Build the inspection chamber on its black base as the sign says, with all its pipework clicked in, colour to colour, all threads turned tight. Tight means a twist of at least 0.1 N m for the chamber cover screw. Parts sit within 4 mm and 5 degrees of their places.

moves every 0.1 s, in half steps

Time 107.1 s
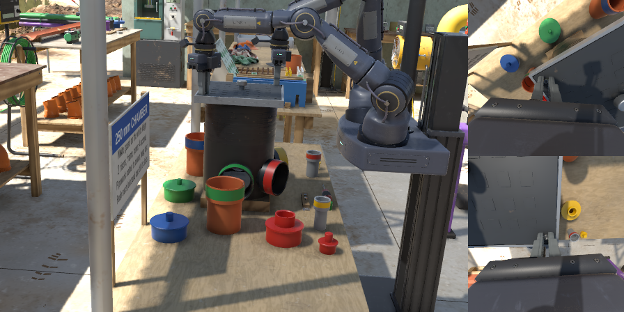C517 R543588753500600499512501599009e614497739 L479588699500600500572500570010e557528686

R502500500500614498500e491532432 L502500500502600500500
R502500500500616498500 L504500503500602500500
R502500502500614500500 L504500503500600500500
R502500502502614500500e487544434 L504500503500600500500e497502495
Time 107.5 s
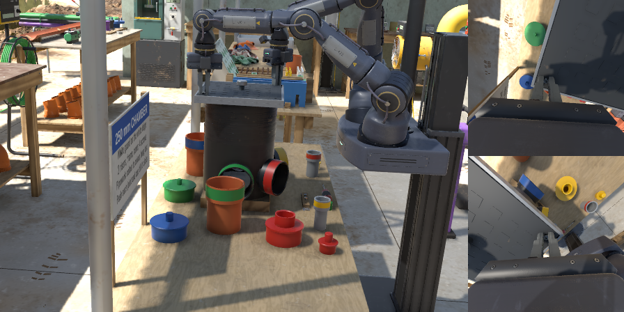C517 R543588753500600499580500560009e612504727 L479588699500600500600500507010e557528684

R502500502502616500500 L504500503502602500500
R502500500500616500500 L504500503500602500500
R502500500500614500500e479550447 L506500501500600500500
R502500500500616500500 L506500501500602498500
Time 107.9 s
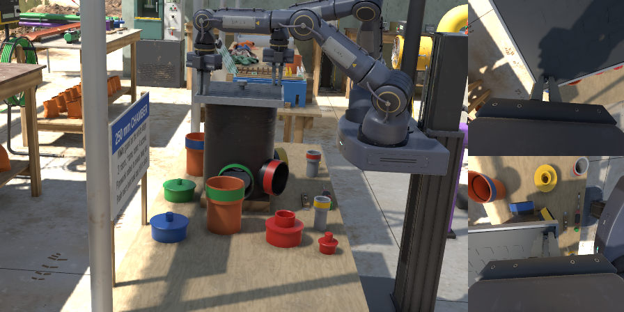C517 R543588753500600499598500482009e609513714 L479588699499600500580501440010e556527682

R502500500500616500500 L506500501500602498500
R502500500500616500500e475554460 L506500503500602498500
R502500500500616500500 L506500501500602500500
R502500500500606500500 L506500501500594498500
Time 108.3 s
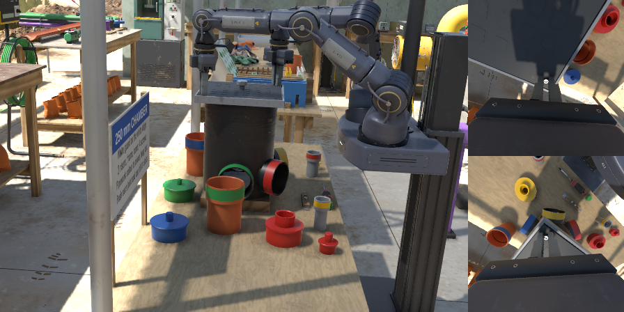C517 R543588753500600500554500416009e605524706 L479588699499600500520500402010e556527680

R502500500500570500500 L506500501500562498500
R502500500500530500500
hold
hold
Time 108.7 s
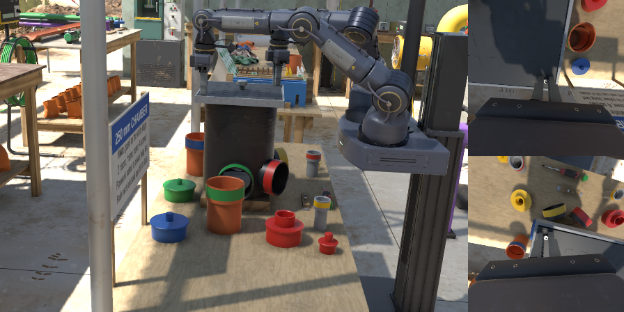C517 R543588753500600500525500403009e604528704 L479588699500600500493500400010e555528679

R502500500500498500510 L504500501500500500510
R502500500500498500508 L504500501500500500508
hold
hold
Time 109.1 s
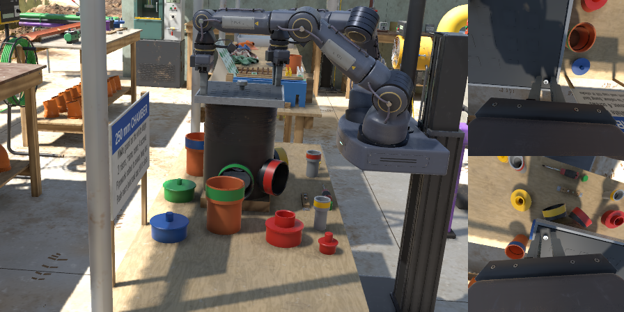C517 R543588753500600500526500403017e604527704 L479589699500600500492500400018e555528679

R502498502500494500500e496504499 L502498500500492500500
R502498502500462500500e501490508 L502498500500456500500
R502496500500424500500 L504496501500416500500
R504496501500402500500 L504496503500392500500
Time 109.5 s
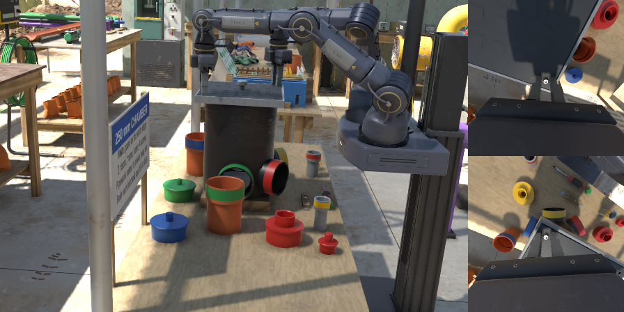C517 R543588753500600500558500418017e605525706 L479588699500600500531500405018e556528679

R504496501500400500500e516456530 L504496501500388500500e501502518
R502496502500400500500 L502496500500388500500
R500498502500402500500 L502498502500392500500
R502498500500400502500e513458540 L502498500500390500500
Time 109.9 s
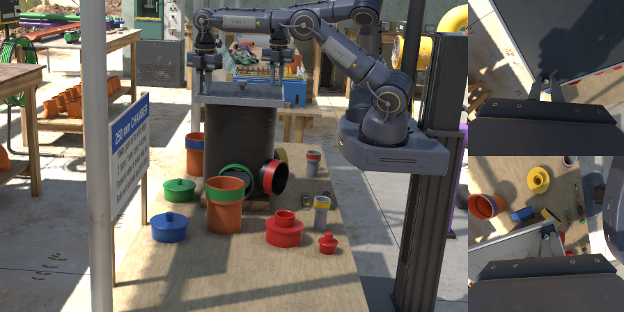C517 R543588753500600500595500468017e609515713 L479588699500600501585500447018e556528682

R504498501500400502500 L504498501498390500500
R504498501500400500500 L504498501498388500500
R502498500500400500500e508462547 L504498503500390500500
R502498500500400500500 L502498500500388500500
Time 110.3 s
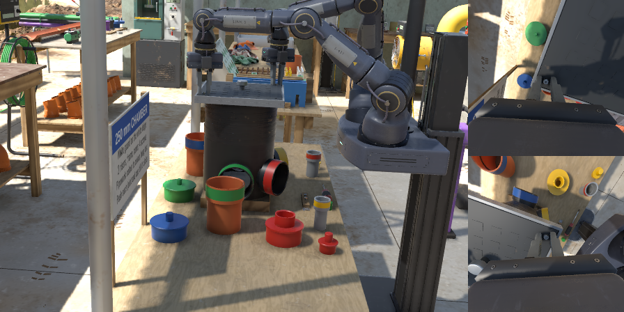C517 R543588753500600500589500545017e612507722 L479588699500600500595500531018e557527685

R502498500500398500500 L502498500500386500500
R502498500500400500500e504470555 L502498500500388500500
R502498502500400500500 L504500501500390500500
R502500500500398500500 L504500501500388500500
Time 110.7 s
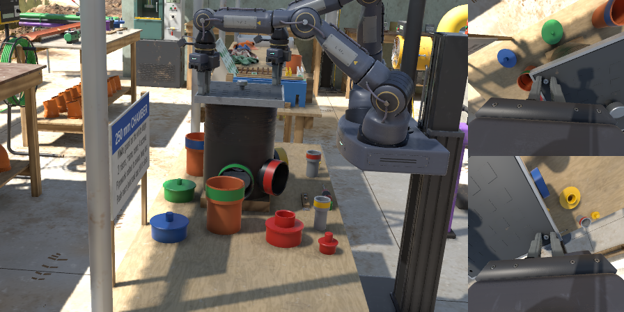C517 R543588753500600500538500593017e613500733 L480588699500600501545499589018e557528687

R502498500500398500500e500476559 L502498500500388500500
R502498500500400500500 L502498500500388500500
R502498500500398500500 L502498498500388500500e498508518
R502498500500400502500 L504498501500390500500
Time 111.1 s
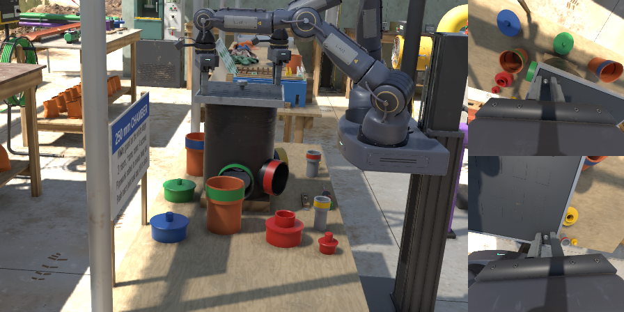C517 R543588753500600500467500594017e614495746 L479588699500600501468499595018e558528690

R504498501500398502500e497488550 L504498501500388500500
R504498501500400500500 L504500501500390500500
R502500500500400500500 L502500498500388500500
R502498500500402500500 L502498500500388500500
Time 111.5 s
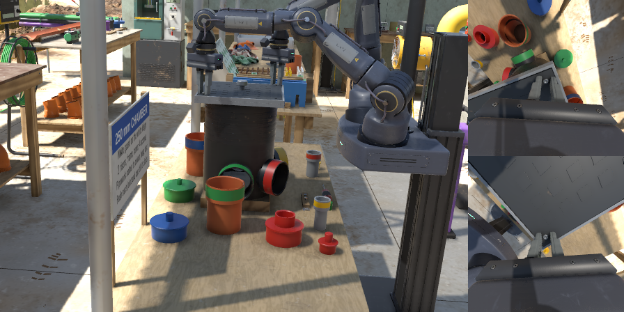C517 R543588753500600500418500557017e613493757 L480588699500600500415500553018e558529692

R502498500500400500500e493498537 L502498500500390500500
R502498498500400500500 L502498500500388500500
R502500498500400500500 L502500498500388500500
R502500500500400500500 L502500500500388500500
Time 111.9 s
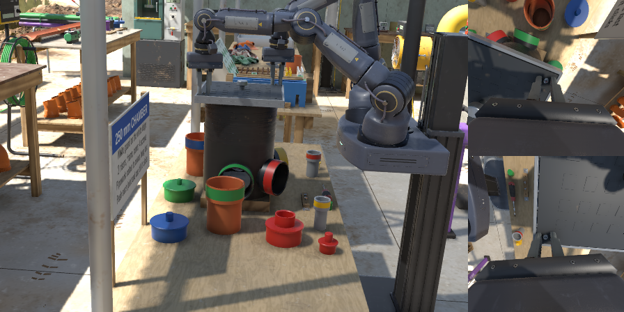C517 R543588753500600500401500490017e612493765 L479588699500600501403500476018e558530694

R502500500500400502500e492500525 L504500501500390500500
R502500498500400502500 L504500501500390500500
R504502499500408500500 L502500498500398500500
R502502500500440500500 L502502498500434500500
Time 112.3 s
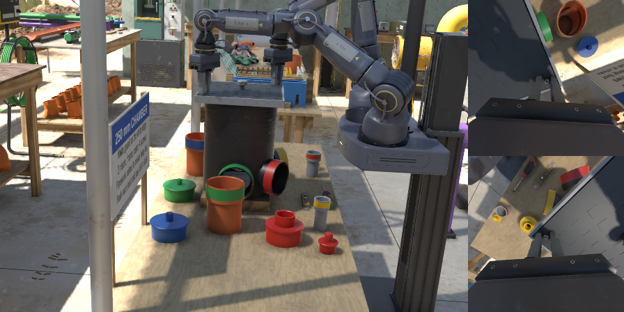C517 R543588753500600500430500429017e611493771 L480588699500600501446500416018e558531696

R502500500 L502500498500472500500
hold
hold
R502498498500500500483 L502498498500500500483
hold
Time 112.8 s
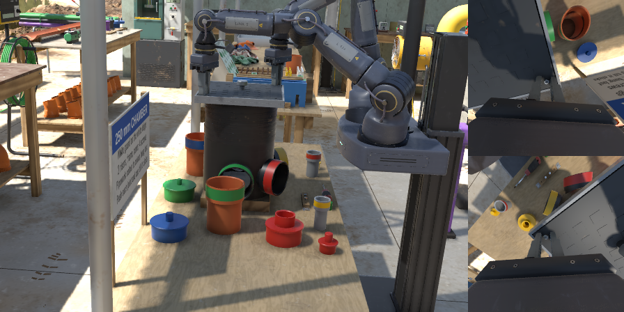C517 R543588753500600500438500421017e610493772 L479588699500600501457501410018e558531696

L502500500
hold
hold
hold
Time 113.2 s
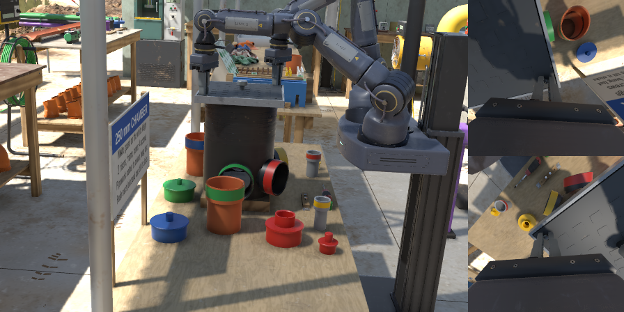C517 R543588753500600500438500421010e610493771 L479588699500600500457500410009e558531696

R502500500500506500500 L504500501500508500500
R502500500500540500500 L504500501500544500500e498506502
R500500500500576500500e502500474 L504500501500584500500
R500500500500598500500 L504500501500606500500
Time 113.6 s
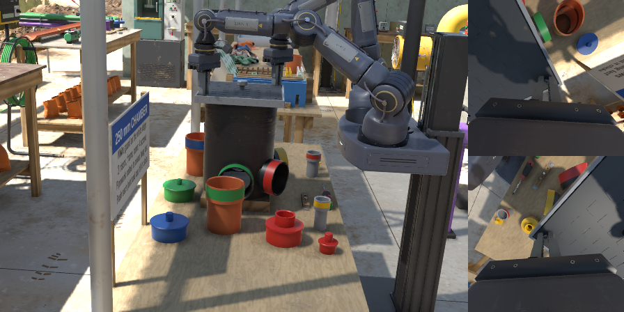C517 R543588753501600500420500440010e611493769 L479588699500600500433500426009e558532696

R500500500500602500500 L504500501500612500500
R500500498500604500500e503500462 L502500498502614500500
R500500498502602500500 L502500498502612500500
R500500498502602500500 L502500498500612500500
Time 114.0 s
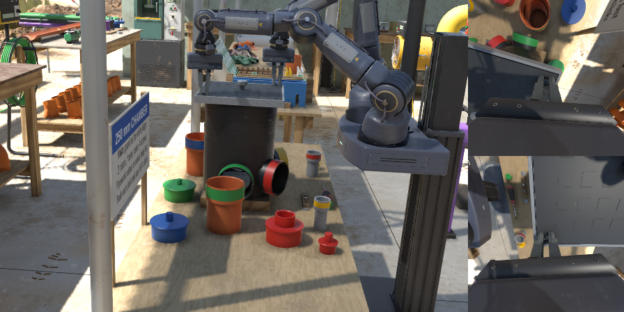C517 R543588753500600500400500507010e612493763 L479589699500600501400500496009e558530694

R500500498500600500500e502504456 L502500498500610500500
R500500498500602500500 L502500498500612500500
R500500498500600500500 L502500498500610500500
R498500498500602500500e502510446 L502500498500610500500
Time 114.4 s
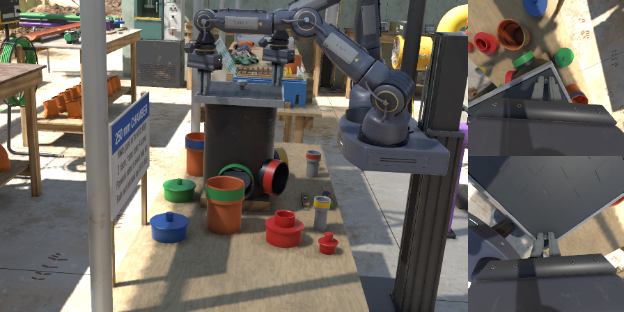C517 R543588753501600500429501571010e613493754 L480589699500600500426500568009e558529691

R498500498500602500500 L502500498500610500500
R498500498502602500500 L503500496500612500500e497500494
R500500498502600502500 L502500498500610500500
R500500498500602502500e499522437 L502500498500610500500
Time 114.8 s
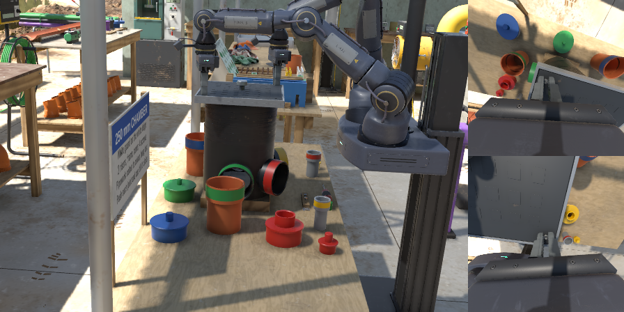C517 R543588753501600500492500600010e613496743 L480589699500600500495500600009e558528689

R500500498500602502500 L502500498502612500500
R500500498500600500500 L502500498500610500500
R500500498500600500500e490532440 L502500498500610500500
R500500500500600500500 L502500498500612500500
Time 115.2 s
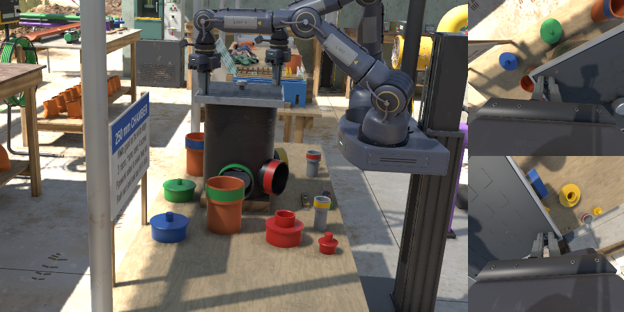C517 R543588753500600499560500580010e613502731 L479589699500600500568500573009e557528686

R500500500500600500500 L502500498500610500500
R500500500502600500500e486540443 L504500499500610500500
R500500500502600500500 L504500499500610500500
R500500498500602500500 L504500499500614500500
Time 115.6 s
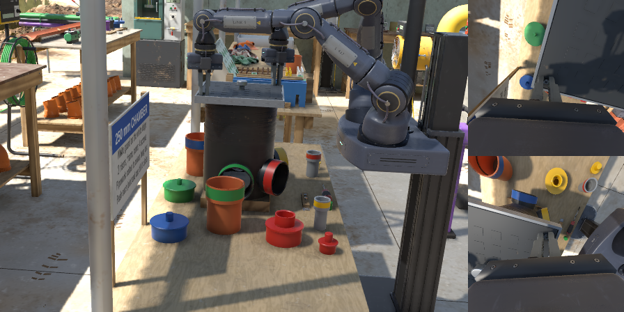C517 R543588753500600500598500521010e611509719 L479589698500600500600500504009e557527683

R500500498500600500500e482544453 L504500499500612500500
R502500500500600500500 L504500501500612500500
R502500500500600500500 L504500501500612500500e495504495
R502500500500600500500 L504502501500612500500
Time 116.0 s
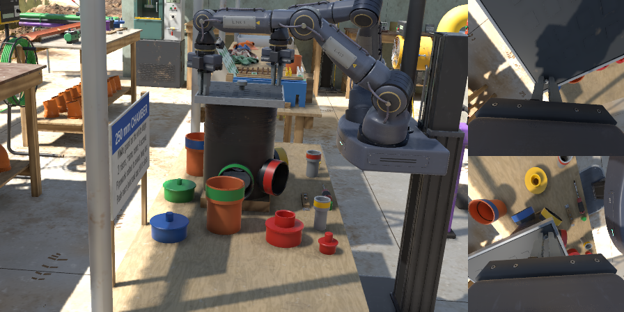C517 R543588753500600500588500452010e608518711 L480589698500600500573500432009e556527681

R502500500500600500500e479550463 L504502501500612500500
R502500500500602500500 L504502501500614500500
R500500500500596500500 L504502499500606500500
R500500500500560500500 L504502499500566500500
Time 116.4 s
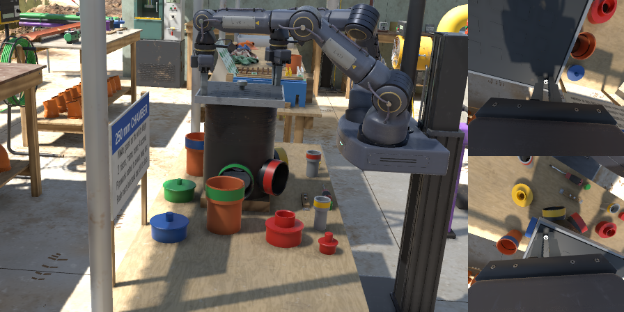C517 R543588753500600500536500407010e604527704 L480589698500600500505500400009e556527678

R502500500500524500500 L504502501500526500500
hold
hold
R502500500500498500510 L502502500500500500510
